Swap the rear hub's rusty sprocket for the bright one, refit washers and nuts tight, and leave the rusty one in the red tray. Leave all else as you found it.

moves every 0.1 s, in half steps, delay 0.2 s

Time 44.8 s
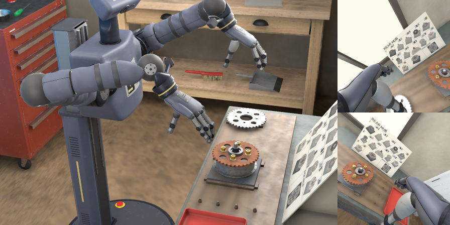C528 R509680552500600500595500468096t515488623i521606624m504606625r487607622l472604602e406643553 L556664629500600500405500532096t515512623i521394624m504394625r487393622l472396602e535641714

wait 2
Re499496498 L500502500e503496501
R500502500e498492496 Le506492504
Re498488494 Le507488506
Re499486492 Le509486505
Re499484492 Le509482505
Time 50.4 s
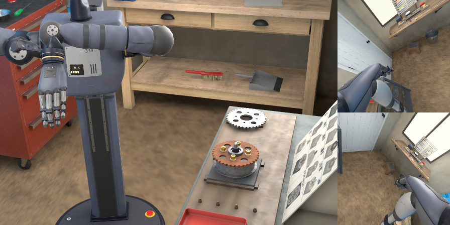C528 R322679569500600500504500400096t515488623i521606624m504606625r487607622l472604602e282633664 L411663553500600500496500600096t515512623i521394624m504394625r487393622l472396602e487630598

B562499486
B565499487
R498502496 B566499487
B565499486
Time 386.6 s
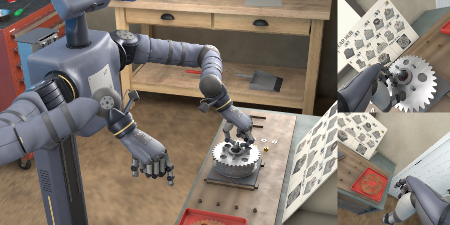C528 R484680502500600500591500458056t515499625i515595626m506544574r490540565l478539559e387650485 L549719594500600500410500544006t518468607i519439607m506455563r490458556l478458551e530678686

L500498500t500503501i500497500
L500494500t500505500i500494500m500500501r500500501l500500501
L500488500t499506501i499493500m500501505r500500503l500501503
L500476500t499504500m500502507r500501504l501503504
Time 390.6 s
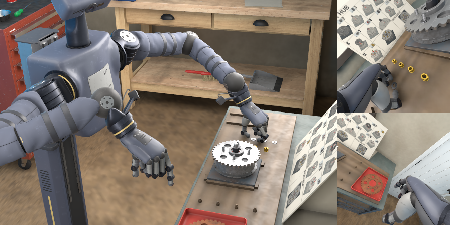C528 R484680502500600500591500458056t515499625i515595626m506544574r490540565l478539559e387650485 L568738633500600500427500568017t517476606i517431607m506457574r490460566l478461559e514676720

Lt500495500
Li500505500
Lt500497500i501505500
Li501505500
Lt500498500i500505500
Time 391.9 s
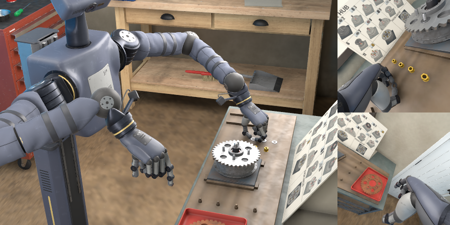C528 R484680502500600500591500458056t515499625i515595626m506544574r490540565l478539559e387650485 L568738633500600500427500568006t518469607i518439608m506457572r490460564l479461557e514676720

Lm500500497r500500497l500500498
Lm500500497r500500497l500500498
hold
Lt500493496m500500497r500500497l500499498
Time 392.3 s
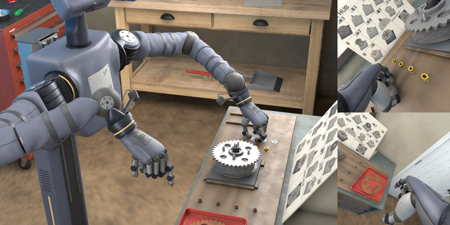C528 R484680502500600500591500458056t515499625i515595626m506544574r490540565l478539559e387650485 L568738633500600500427500568006t518468607i519439608m506457568r490460560l479461554e513676720

L500500500
L500496500m500500497r500499497l500499498
L500490500
L499480498m500499498l500499498
L498468496m500499498r499499499
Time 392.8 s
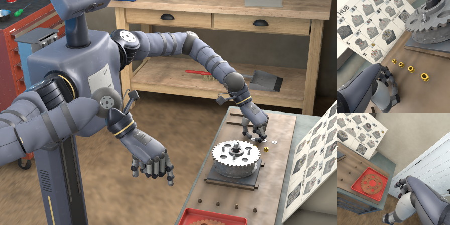C528 R484680502500600500591500458056t515499625i515595626m506544574r490540565l478539559e387650485 L568738633500600501427500568006t518468607i519439608m506457565r490460558l479459552e513676720

L497458493
L491446478500502500500e510480493
L483436459m500499499r500498499
L475432441
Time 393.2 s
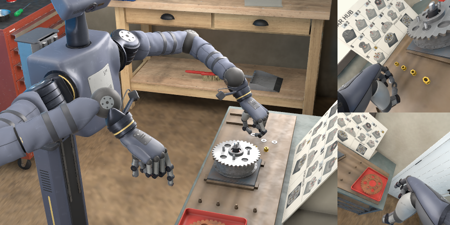C528 R484680502500600500591500458056t515499625i515595626m506544574r490540565l478539559e387650485 L567729631500600500427500568006t518468607i519439608m506456563r490459556l478459551e514673720

L470434430
L467434423
L465438417
L460452411500502500500
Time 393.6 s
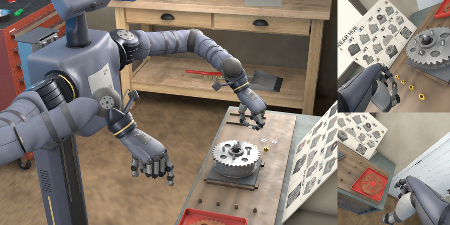C528 R484680502500600500591500458056t515499625i515595626m506544574r490540565l478539559e387650485 L561714617500600500427500569006t518468607i519439608m506455562r490457556l478459551e521672711

L459466404e540492420
L459482402
L459494402
L458502407
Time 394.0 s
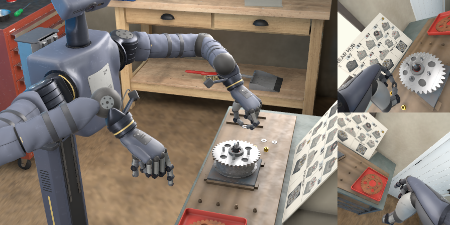C528 R484680502500600500591500458056t515499625i515595626m506544574r490540565l478539559e387650485 L554706599501600500428500569006t518468607i519439608m506455562r490457556l478459551e530671693

L464504415
L472514434498502501500
L479526455
L488534477
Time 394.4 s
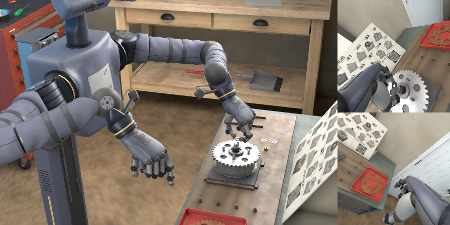C528 R484680502500600500591500458056t515499625i515595626m506544574r490540565l478539559e387650485 L545708578500600500428500570006t518468607i519439608m506455562r490457556l478459551e533673675

L497532493
L500522500
L500512500
hold
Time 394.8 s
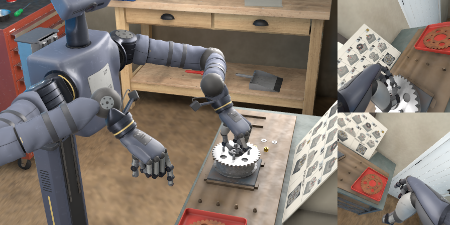C528 R484680502500600500591500458056t515499625i515595626m506544574r490540565l478539559e387650485 L544714575500600500428500570006t518468607i519439608m506455562r490457556l478459551e533677672

hold
hold
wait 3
L498502501
L499506503
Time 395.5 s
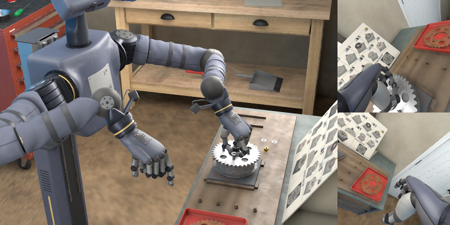C528 R484680502500600500591500458056t515499625i515595626m506544574r490540565l478539559e387650485 L544715575500600500428500570006t518468607i519439608m506455562r490457556l478459551e533677672

L501510502e501498502
L500512500
L500512500
L500514500
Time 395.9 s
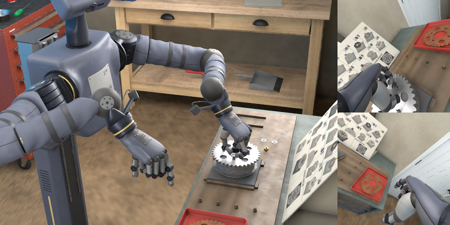C528 R484680502500600500591500458056t515499625i515595626m506544574r490540565l478539559e387650485 L543717575500600500429500570006t518468607i519439608m506455562r490457556l478459551e533677673

L500512500
L500508500
hold
hold
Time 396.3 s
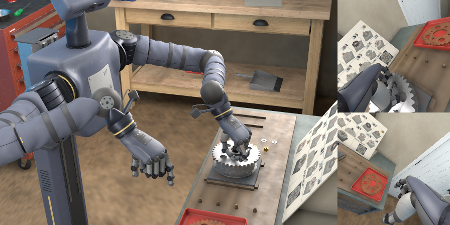C528 R484680502500600500591500458056t515499625i515595626m506544574r490540565l478539559e387650485 L544719575500600500428500570006t518468607i519439608m506455562r490457556l478459551e532678673

hold
Lt500496498i500505498
Lt499500500i500501500
Lt500502500i500498500
L498500501500498500500t500503500i500497500
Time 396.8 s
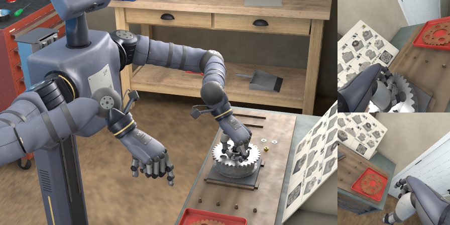C528 R484680502500600500591500458056t515499625i515595626m506544574r490540565l478539559e387650485 L544719575500600500429500570007t518469607i518439608m506455562r490457556l478459551e532678673

L498496501t500505500i500494500m500500501
L500490500t500506500i499492500m500501505r500501502l501502503
L500474500m500502507r500502506l500502505
L501462502500498500500m500502507r500502504l500501504
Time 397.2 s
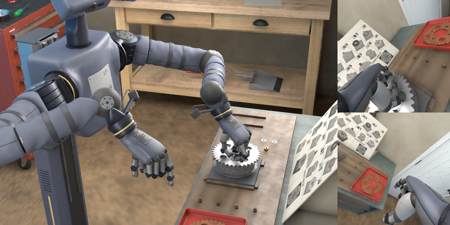C528 R484680502500600500591500458056t515499625i515595626m506544574r490540565l478539559e387650485 L543718575500600500428500569014t518473607i518434608m506455564r490457556l478459551e533678673

L503452507500492500500m500500506r500503504l500500502
L510452518500488500500t499500500m500500505r500501505l500500502
L522466536502484499500
L534482555502480499500e499484544
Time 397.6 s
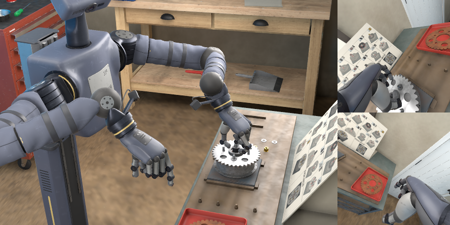C528 R484680502500600500591500458056t515499625i515595626m506544574r490540565l478539559e387650485 L545708577500600500424500564018t517476607i518430608m506456573r490460564l478460556e533674673

L543492571500474500500r500500502l501500502e495488554
L548498582500470500500r500500501e491494560
L550504583500466500500e488498559
L550508583500464500500l500500501e487498556
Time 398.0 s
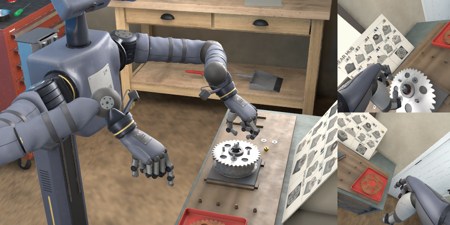C528 R484680502500600500591500458056t515499625i515595626m506544574r490540565l478539559e387650485 L554706593500600500412500548018t517476607i518430608m506457574r490460566l479461558e532672684

L550516583500464500500
L548528582500464500500
L546540578500464500500
L545548575500466500500
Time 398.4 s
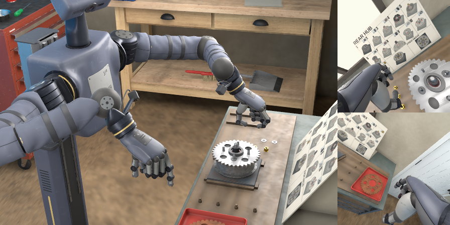C528 R484680502500600500591500458056t515499625i515595626m506544574r490540565l478539559e387650485 L564710609500600499403500525018t517476607i518430608m506457574r490460566l479461559e529672696

L542550569502468499500
L540550563502470499500e487506525
L532554554500476500500
R500500500 L523556540500480500500
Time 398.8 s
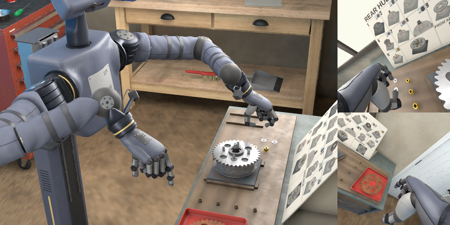C528 R484680502500600500591500458056t515499625i515595626m506544574r490540565l478539559e387650485 L573721625500600500400500501018t517476607i518430608m506457574r490460566l478461559e525675703

L514556522500484500500
L506548508500490500500
L502534504
L500520500
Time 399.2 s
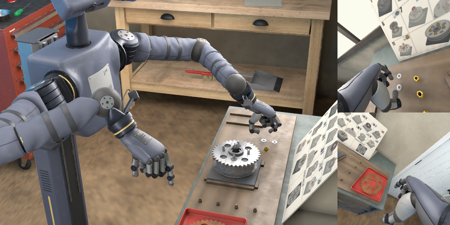C528 R484680502500600500591500458056t515499625i515595626m506544574r490540565l478539559e387650485 L577733631500600500401500488018t517476607i518430608m506457574r490460566l478461559e523679704

hold
hold
hold
L500500500
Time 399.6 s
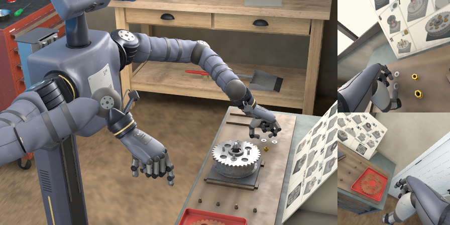C528 R484680502500600500591500458056t515499625i515595626m506544574r490540565l478539559e387650485 L577735630500600500401500489018t517476607i518430608m506457574r490460566l478461559e523680704

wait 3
L501504502
L501508502
L500512500
L500514500
L500514500
L500510500
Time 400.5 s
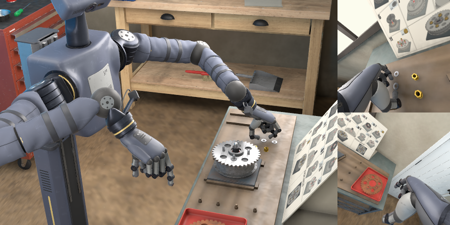C528 R484680502500600500591500458056t515499625i515595626m506544574r490540565l478539559e387650485 L577737631500600500401500489018t517476607i518430608m506457574r490460566l478461559e523681704

hold
Li499500500
hold
hold
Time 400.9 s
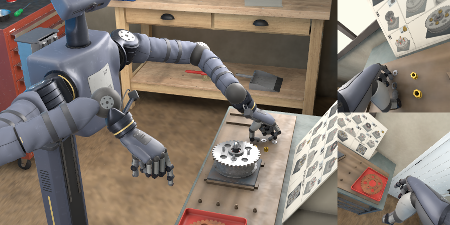C528 R484680502500600500591500458056t515499625i515595626m506544574r490540565l478539559e387650485 L577738631500600500401500489017t517476607i517430607m506457574r490460566l478461559e523682704

Lt501495500i501505501
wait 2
Li500505500
Lt500499500i500505500
Lt500499500i500505500
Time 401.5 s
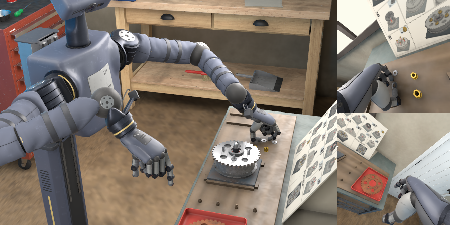C528 R484680502500600500591500458056t515499625i515595626m506544574r490540565l478539559e387650485 L577738631500600500401500489011t518471607i518434608m506457574r490460566l478461559e523681704

Lt500497500i501505500
Lt500497500i501505500
Lt500496500i501505500
Lt500500499i500501499
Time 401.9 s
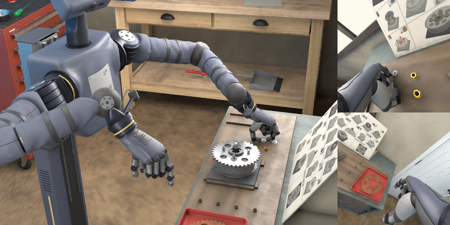C528 R484680502500600500591500458056t515499625i515595626m506544574r490540565l478539559e387650485 L577738631500600500401500489006t518469607i518440608m506457574r490460566l478461559e523682704

Lt500497497i500504497m500500499r500499498l500500499
Lt501494496i501507496m500500497r500500497l501500497
Lt501493497r500500497
Lm500500497r500500497
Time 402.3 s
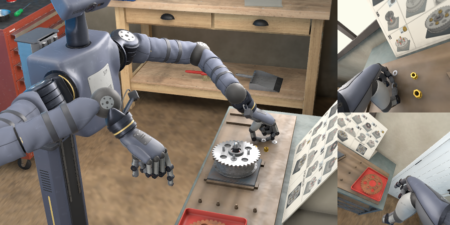C528 R484680502500600500591500458056t515499625i515595626m506544574r490540565l478539559e387650485 L577738631500600500401500489006t517469607i518440607m506457573r490460565l478460558e523682704

Li501508496m500500497r500500497l500500498
Lm500500497r500500497l500500498
hold
Lm500500497r500500497l500499498
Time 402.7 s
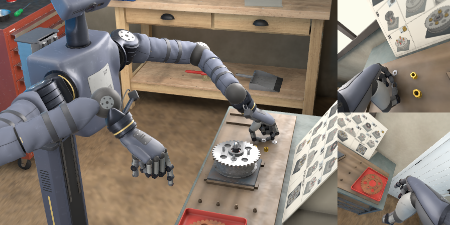C528 R484680502500600500591500458056t515499625i515595626m506544574r490540565l478539559e387650485 L577738631500600500401500489006t518469607i518439608m507457569r490460561l479460555e523682704

L500498500
L500494500
L500486500t500493496m500500497r500499498l500499498
L500476500500498500500
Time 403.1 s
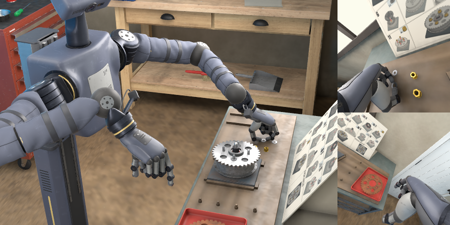C528 R484680502500600500591500458056t515499625i515595626m506544574r490540565l478539559e387650485 L577738631500600500401500489006t518469607i518440608m507456566r490460558l479459553e523681704

L497464499500494500500
L489452489500490500500m500499499r499499499l500499499
L479442476500484500500e518482475
L467438462502478499500
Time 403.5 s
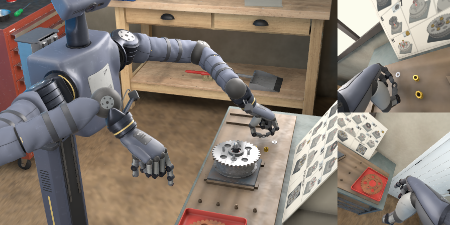C528 R484680502500600500591500458056t515499625i515595626m506544574r490540565l478539559e387650485 L576731630500600500401500484006t518469607i518440608m507456563r490459557l478458551e524680703

L453440450502472499500r500498499
L445440443500468500500
L441440438501464502500e532470411
L437444433501460502500e534434405
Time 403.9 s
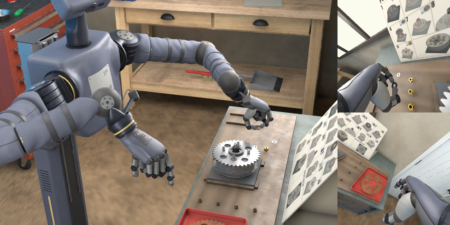C528 R484680502500600500591500458056t515499625i515595626m506544574r490540565l478539559e387650485 L565716618501600499407500462006t518469607i518440608m507456563r490457555l478458551e529677691

L433452429501460502500e530396401
Re500502500 L430468427501460502500e518388393
L430480427503460501500e502402386
Re498492501 L431492429500464500500e490434389
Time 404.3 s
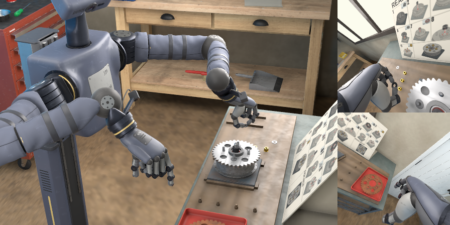C528 R484680502500600500591500458056t515499625i515595626m506544574r490540565l478539559e387650485 L552708605500600500420500440006t518469607i518440608m507456563r490457555l478458551e535659670

L437498433500470500500e484458400
L449508446501478502500e482470423
L462524462499484503500e485484443
L477532477498490501500e489490463
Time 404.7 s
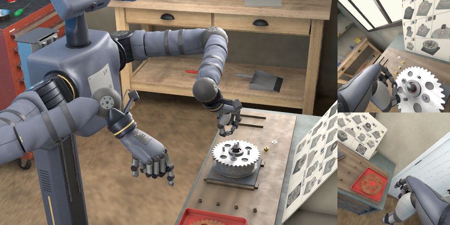C528 R484680502500600500591500458056t515499625i515595626m506544574r490540565l478539559e387650485 L538708589501600500437501422006t518469607i518440608m507456563r490457555l478458551e532648648

L490532491500494500500e492492475
L497524499e495488487
L500514500e496484495
L500508500e497488499
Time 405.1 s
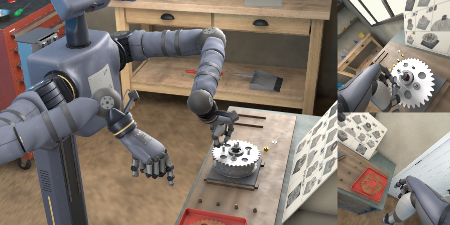C528 R484680502500600500591500458056t515499625i515595626m506544574r490540565l478539559e387649485 L536714587501600500441501420006t518469607i518440608m507456563r490457555l478458551e530645642

hold
hold
hold
hold
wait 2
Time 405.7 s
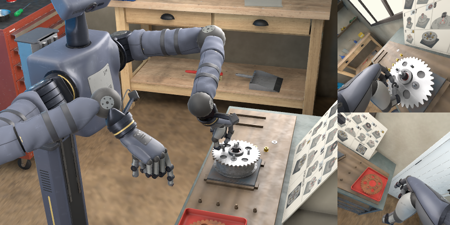C528 R484680502500600500591500458056t515499625i515595626m506544574r490540565l478539559e387650485 L536715587500600500440500420006t518469607i518440608m507456563r490457555l478458551e530644642

L501502502
L501506502
L501510502
L500512500
L500512500
L500514500
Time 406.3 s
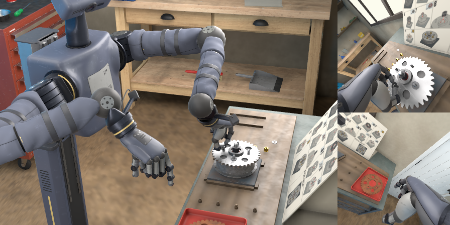C528 R484680502500600500591500458056t515499625i515595626m506544574r490540565l478539559e387650485 L536716588500600500440500420006t518469607i518440608m507456563r490457555l478458551e530645642

L500512500
L500508500
hold
hold
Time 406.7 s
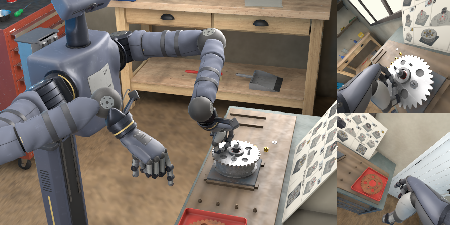C528 R484680502500600500591500458056t515499625i515595626m506544574r490540565l478539559e387650485 L536719587500600500440501420006t518469607i518440608m507456563r490457555l478458551e530647641

hold
Lt499496498i501504498
Lt501500500i500501500
Lt500502500i500498500
Lt500503500i499497500
